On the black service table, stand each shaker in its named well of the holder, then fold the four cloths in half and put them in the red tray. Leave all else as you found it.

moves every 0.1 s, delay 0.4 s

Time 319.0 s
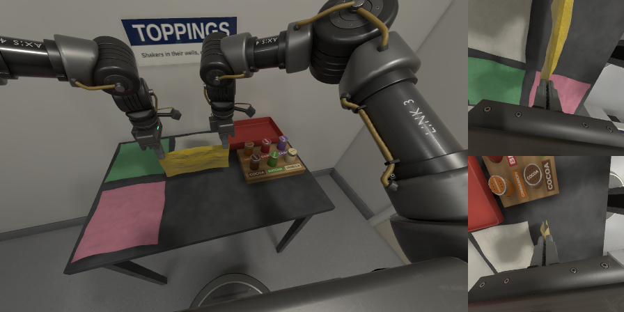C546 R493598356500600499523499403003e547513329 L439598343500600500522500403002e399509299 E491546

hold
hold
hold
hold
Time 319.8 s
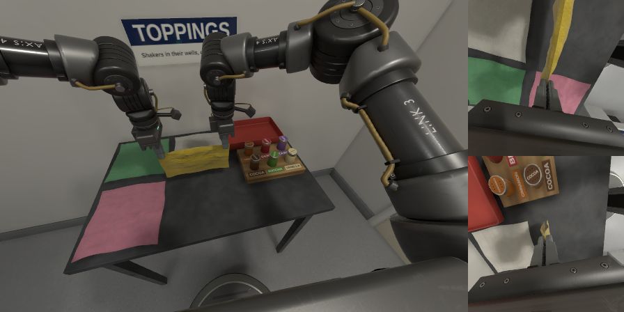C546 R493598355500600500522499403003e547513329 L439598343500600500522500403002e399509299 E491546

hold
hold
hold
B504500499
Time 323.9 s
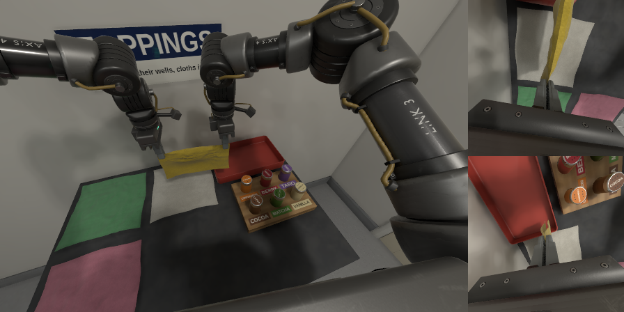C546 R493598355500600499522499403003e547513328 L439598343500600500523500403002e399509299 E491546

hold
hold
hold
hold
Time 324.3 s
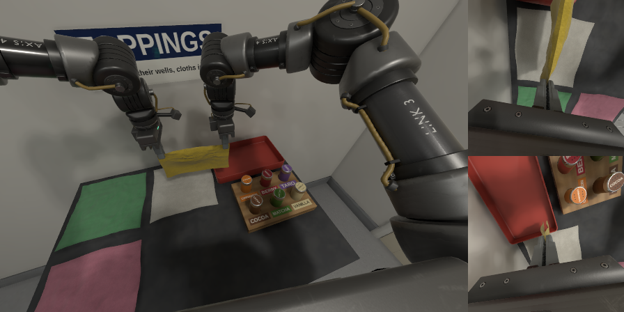C546 R493598355500600500522499403003e547513329 L439598343500600500523500403002e399509299 E491546

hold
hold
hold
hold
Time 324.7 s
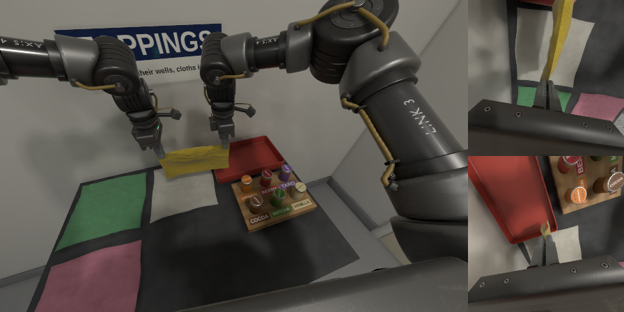C546 R493598355500600500522499403003e547513329 L439598343500600500523500403002e399509299 E491546

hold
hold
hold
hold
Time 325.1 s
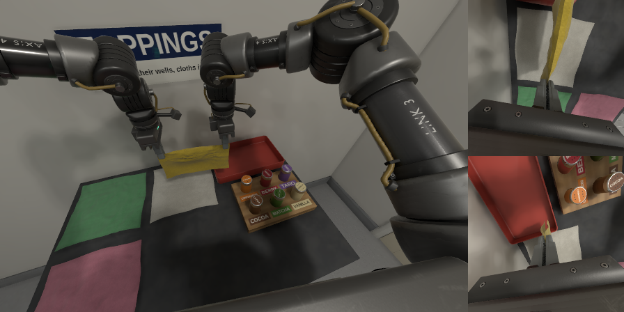C546 R493598355500600500522499403003e547513329 L439598343500600500523500403002e399509299 E491546

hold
R506500504501500500500 L506500503501500500500
R512500509503499501500 L512499508502499501500
R518499514504499501500 L519499512504499501500
R522499516504499501500 L523499513505499502500
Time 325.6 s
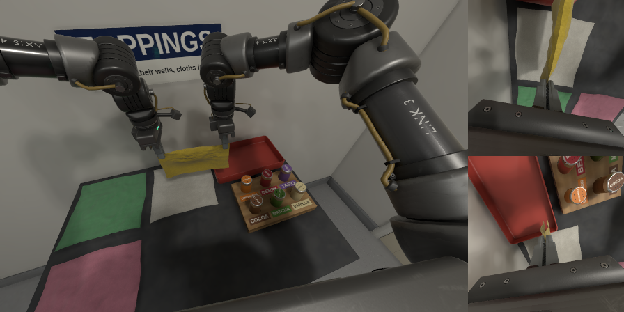C546 R493598355500600499522499403003e547513329 L439598343500600500523500403002e399509299 E491546

R523499517505499501500 L523499514505499502500
R522499517505499502500 L523499515505499501500
R522499518505498502500 L523499515505499501500
R522499518505498501500 L523499515505499501500
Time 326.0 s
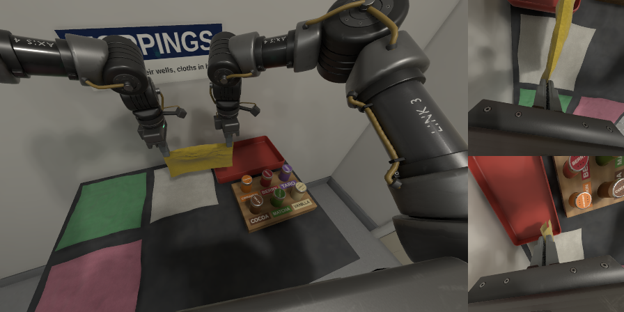C546 R500597361499600504524505403003e553513329 L446598348498600505524505403002e405509302 E491546

R522499518506499501500 L523499515506498501500
R522499517506499501500 L522499515506498502500e525499505
R522499517505499502500 L522499515506499502500e526499504
R522499518505499502500 L523499515506499501500e525501504
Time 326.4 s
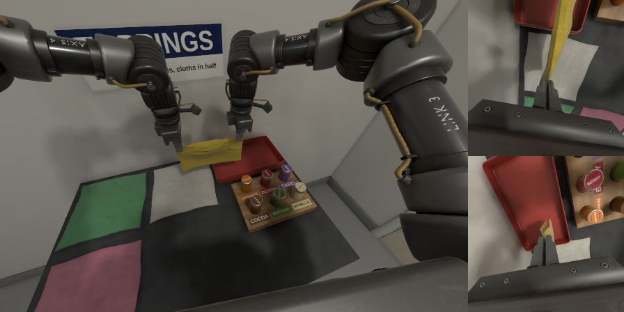C546 R509597369497599512526512404003e563513330 L456597354496599512525512404002e415510306 E491546

R522499518506499502500 L522499515506499501500
R521499518506498501500e520499497 L521499516506499502500
R520499518506498501500e518499497 L521499516506499502500
R520499519507499502500 L521499516506499502500
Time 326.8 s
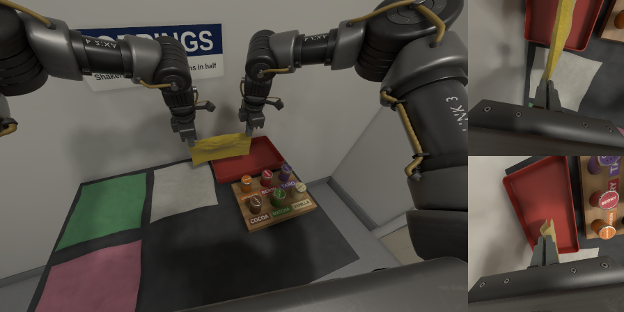C546 R518597375494598519527519406003e573513330 L464597360494598519527520406002e426510308 E491546

R520500520507499502500 L521499516507499502500
R521500520507499502500 L521500517508498502500
R519500521508499502500 L519500519508498502500
R516501522510499503500 L516501520509499503500
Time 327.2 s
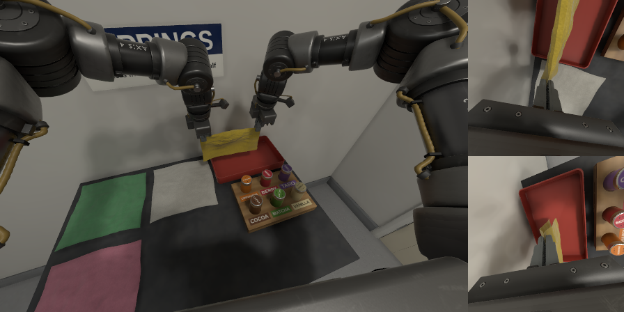C546 R526597383491596527528528408003e582514329 L474597367491596527528528408002e438511310 E491546

R509505524512499504500 L509504522512500504500
R501510523513499504500 L501509522513500504500
R496516518511500503500 L496517518511500503500
R495522512507500502500e502516505 L495523513508500502500e498522508
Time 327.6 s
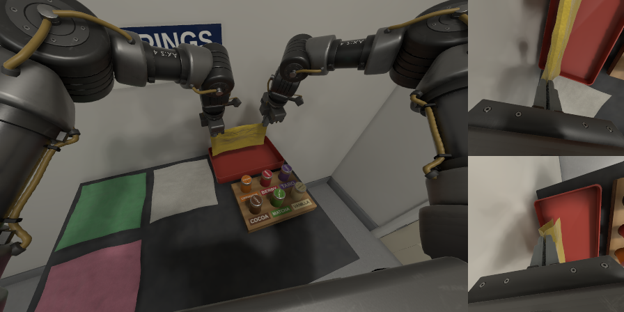C546 R536597394487591540529542414003e590517328 L483597376487591539529541413002e449515310 E491546

R497523508504500502500e500515505 L497524507505500501500e495525510
R498521504503500501500 L498521504e495523508
R500517501 L499516502501500501500e497517505
R500511500 L499511500
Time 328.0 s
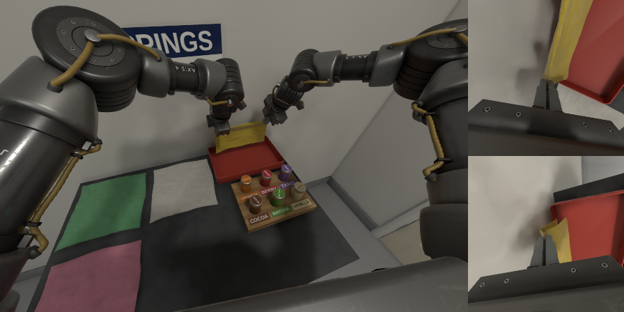C546 R535602401483584552527555421003e593524330 L483602384482584552527554421002e451522313 E491546

L500505499
R500501500
hold
hold
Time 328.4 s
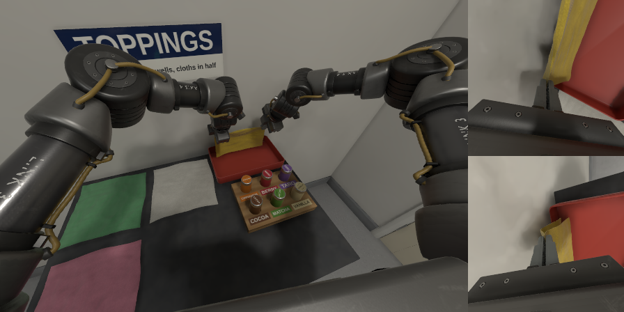C546 R535611403482582554526558423003e593529331 L482611385482582554526557422002e450530315 E491546

hold
hold
hold
hold
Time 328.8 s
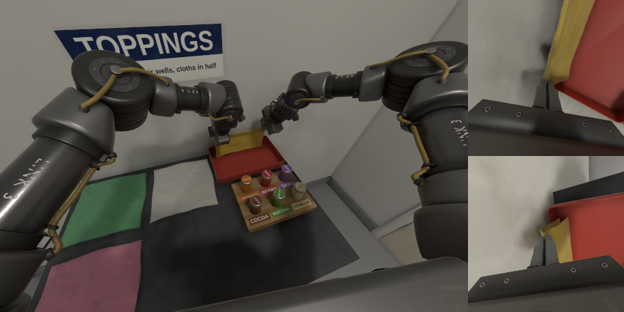C546 R535612403482582555526558423003e593529332 L483612385481582554526557422002e451530315 E491546

hold
hold
hold
hold
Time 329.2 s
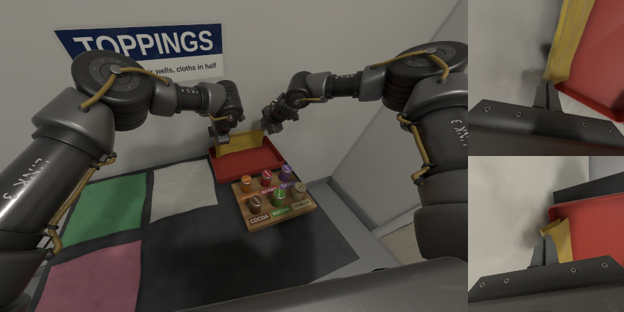C546 R535612403482582555526558423003e593529332 L483612385481582554526557422002e451530315 E491546

hold
hold
hold
R500503497499500500500 L500503498500500499500
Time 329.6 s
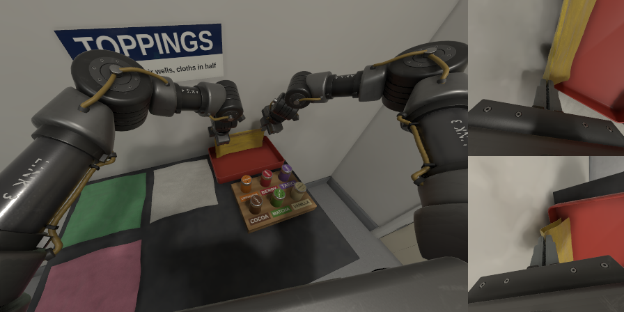C546 R535612403482582555526558423003e593529332 L482612385481582554526557422002e451530315 E491546

R501506495498500500500 L501507495498500499500
R503509491497500499500 L502509491497500499500
R504510488495500498500 L504509488495500499500
R505509486494500498500 L505509487495500498500
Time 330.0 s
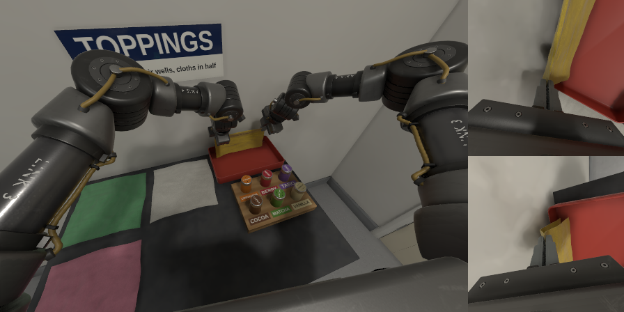C546 R535612402482582554526557422003e593530332 L482612385482582554526557422002e450530315 E491546

R504508485494500498500 L505509486495500498500
R505508486495500498500 L504508486494500498500
R504509486495500498500 L504508486494500498500
R504510486494500498500 L505509486494500498500
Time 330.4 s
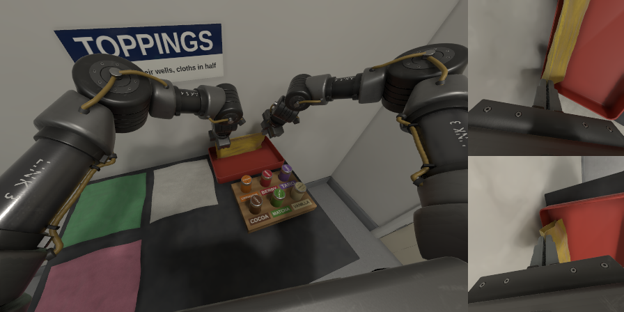C546 R536616398483586549528551419003e594530332 L484616380484586549527552419002e449532316 E491546

R504510487494500498500 L504511486494500498500
R504511488494500498500 L504511488494500498500
R504511488494500498500e501510502 L504511489494500498500
R504511489494500498500 L504512488494500498500
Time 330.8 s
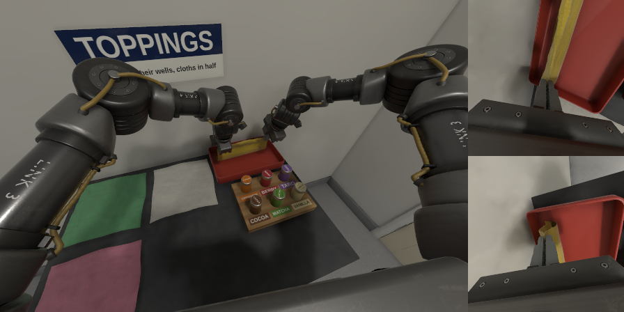C546 R538620392486590542529544415003e594531332 L486620375486590542529544415002e449533316 E491546

R504512489494500498500 L504512488495500498500
R504512489495500498500 L503512489495500498500
R503512489495500498500 L502512489494500498500e502505501
R503512489494500498500 L503512489494500498500
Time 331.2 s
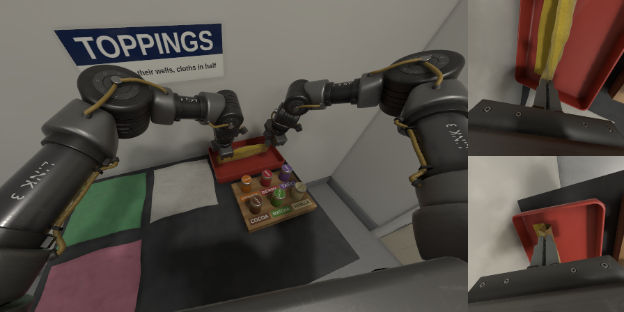C546 R540625386489594532530534411003e594534332 L488625369489594533530534411002e448536317 E491546

R504513489494500498500 L504512490495500499500
R504513490495500498500 L504513490495500498500
R503512490495500498500 L503513490494500498500
R503511491495500498500 L502511491495500498500
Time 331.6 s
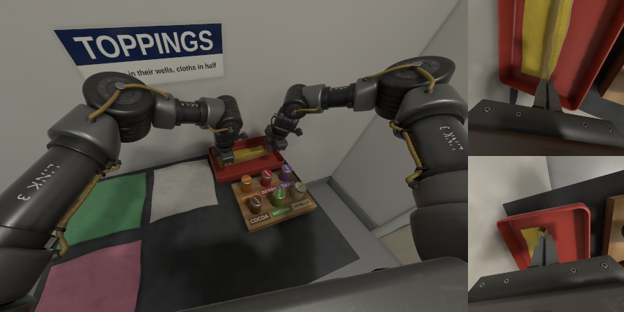C546 R542631382491597525531526409003e593536333 L490631364492596525531526409002e448539317 E491546

R503510492496500499500 L502510491496500499500
R502508494497500499500 L502508493497500499500
R502505495498500499500 L502505496498500499500
hold
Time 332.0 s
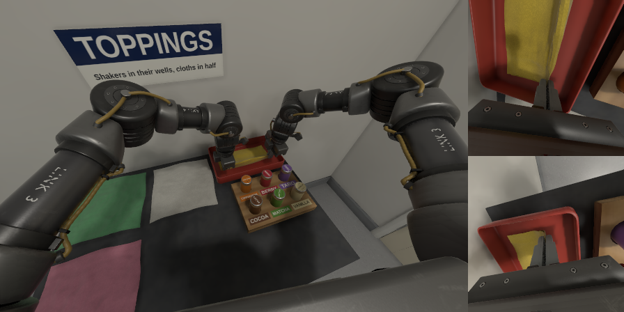C546 R543636378494598517532518407003e592538334 L491636360495598518532519407002e448543318 E491546

R500501499 L500501499499500500500
hold
hold
hold
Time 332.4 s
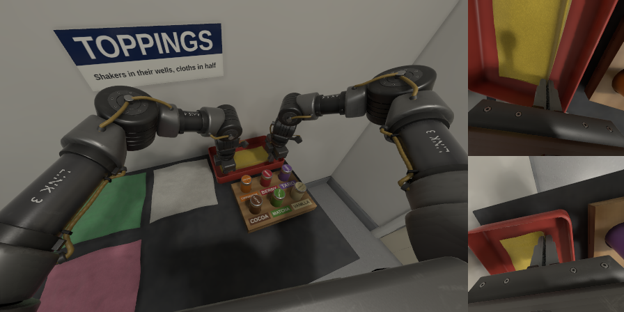C546 R544638376495599515532516407003e592540334 L492638359495599515532516406002e448544318 E491546

hold
R499499500500500500525 L499500500500500500526
hold
hold
hold
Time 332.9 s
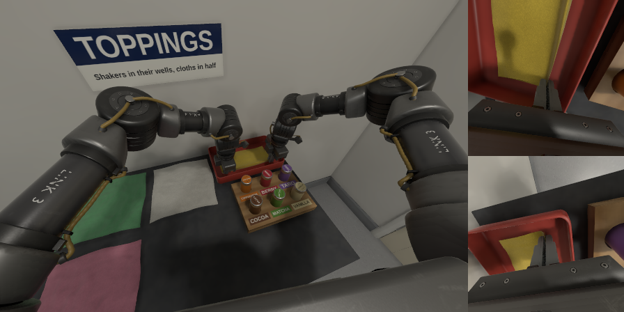C546 R544638376495599515532516407003e592540334 L492638358495599515532515406002e448545318 E491546

hold
hold
hold
hold
R500491500499500500500 L500490500
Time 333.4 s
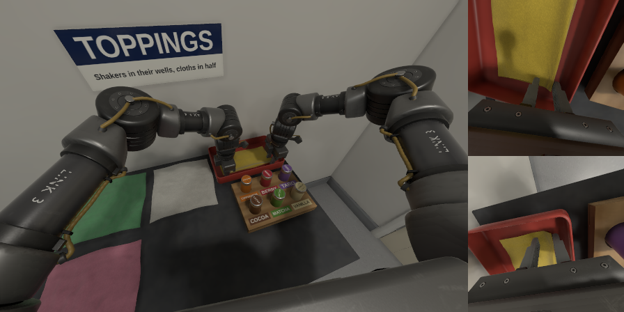C546 R544638376495599515532516407028e591540334 L491638359495599515532515406028e448545318 E491546

R500480499498500499503 L500479499499500500500
R498470499497501499500 L498471498497500499500
R495466497496501499505e491477498 L495466498496500499507
R490466497496500498500e486475498 L490465497496500499500
R484469495496500498504e482479499 L485469494496500498511e483475497
R475479492496500499500e478486501 L475479492496500499500e475476496
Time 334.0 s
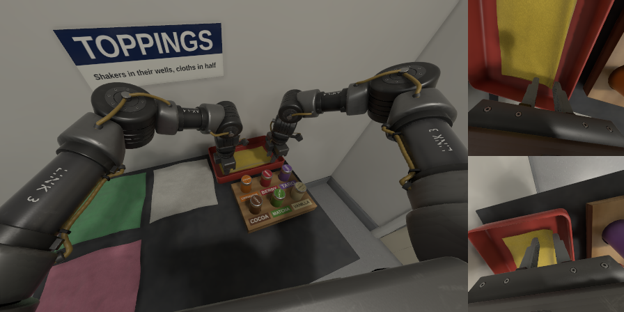C546 R544630376496599512532513406031e591535334 L491630358496599513532513406028e447540318 E491546

R469489489497500499500 L468489490497500499500e469481496
R466495488498500499500 L465495488498500499500
R464497488498500499504 L464498488498500499504
R463499487 L464499488498500500500
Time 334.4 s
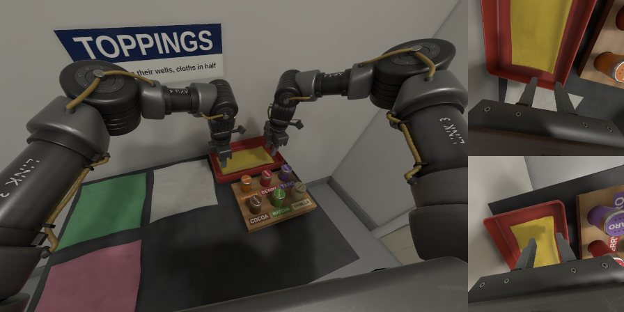C546 R537618374497600507531507405040e583527333 L484618356498600507532507406039e439529316 E491546

R465500487499500500500 L465499488
R465499488499500500500 L465499488499500500500
R465499488499500500500 L465500488e465496491
R464501487499500500500 L464501488499500500500e467497490
